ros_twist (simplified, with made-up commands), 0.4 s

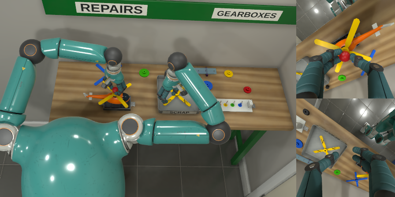R 263 -402 194, 0 0 -100, -54 84 0, 34, tips 0 -26 146, 12 25 147, -12 25 147. L 350 -172 130, 0 -1 -100, 62 78 0, 17, tips 0 17 144, 12 -16 145, -12 -17 146. Base. Camera -440 -170 1342, 51 -10 -85, -9 -99 7

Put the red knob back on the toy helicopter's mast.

right_twist: {linear: {x: 0.000, y: 0.000, z: 0.000}, angular: {x: 0.00, y: 0.00, z: 0.00}}
right_gripper: {position: 0.034}
right_thumb: {thumb_x: 0.000, thumb_y: 0.000, thumb_z: 0.000}
right_index: {index_x: 0.000, index_y: 0.000, index_z: 0.000}
right_middle: {middle_x: 0.000, middle_y: 0.000, middle_z: 0.000}
left_twist: {linear: {x: -0.003, y: 0.001, z: -0.015}, angular: {x: 0.00, y: 0.00, z: 0.00}}
left_gripper: {position: 0.002}
left_thumb: {thumb_x: 0.000, thumb_y: 0.000, thumb_z: 0.000}
left_index: {index_x: 0.000, index_y: 0.000, index_z: 0.000}
left_middle: {middle_x: 0.000, middle_y: 0.000, middle_z: 0.000}
cmd_vel: {linear: {x: 0.000, y: 0.000}, angular: {z: 0.000}}
